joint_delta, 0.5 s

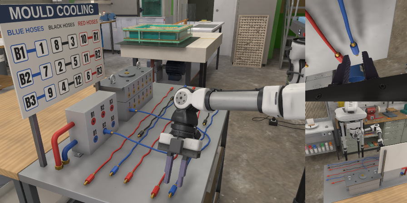R joints -98 99 101 118 -64 -86 -110, 574 391 39, 2 50 -86, -100 6 1, 26. Torso joints 585. Base. Camera 424 891 489, 35 -85 -38, -93 -38 -2

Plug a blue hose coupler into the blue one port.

R508485530495526515486500 B500500500
